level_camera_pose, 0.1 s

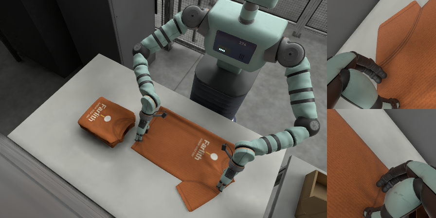R -82 1015 477, 0 100 0, -52 0 -85, 39, tips 13 14 104, 18 65 105, 3 65 105. L 280 1015 254, 0 100 0, 52 0 85, 38, tips 13 -13 104, 18 -64 105, 4 -64 105. Base. Camera 1028, 2 85 53, 100 -2 0
R479754369500600500448500415039t500500500i500500500m500500500 L570754313500600500552500585038t500500500i500500500m500500500 B500500500

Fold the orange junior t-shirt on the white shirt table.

R479754369501600500448501415031t500504500i500495500m500495500 L570754314500600500552500585031t500496500i500505500m500505500
